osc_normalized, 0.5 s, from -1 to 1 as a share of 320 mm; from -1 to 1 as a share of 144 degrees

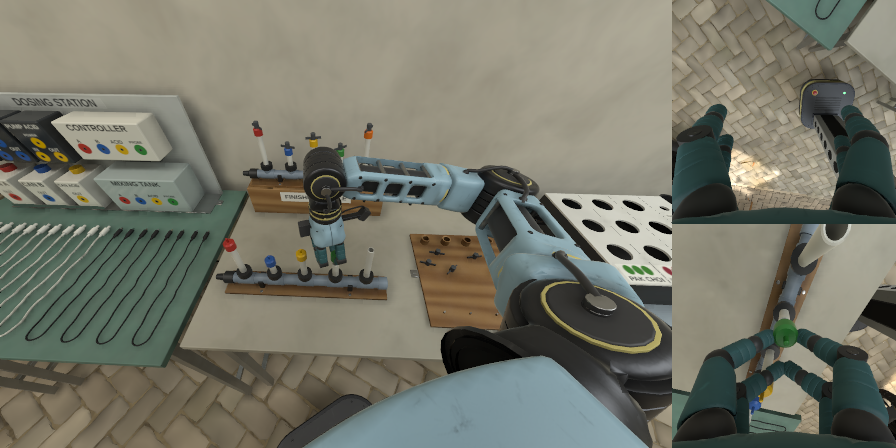R 397 -170 956, 0 0 -100, -98 20 0, 17, tips 19 -15 130, 19 18 131, -19 5 126, -19 -5 126. L 328 376 1068, 0 0 -100, 0 -100 0, 112, tips 19 66 131, 19 -66 131, -19 -66 131, -19 66 131. Base. Head -29 47. Camera 122 -38 1388, 59 -34 -73, -49 -87 0

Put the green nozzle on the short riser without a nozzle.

[0.003, 0.006, -0.031, 0.000, 0.012, 0.000, 0.95, 0.000, 0.000, 0.000, 0.000, 0.000, 0.000, 0.000, 0.000, 0.000, 0.000, 0.000, 0.000, 0.000, 0.000, 0.000, 0.000, 0.000, 0.000, -1.00, 0.000, 0.000, 0.000, 0.000, 0.000, 0.000, 0.000, 0.000, 0.000, 0.000, 0.000, 0.000, 0.000, 0.000, 0.000, 0.000, 0.000]
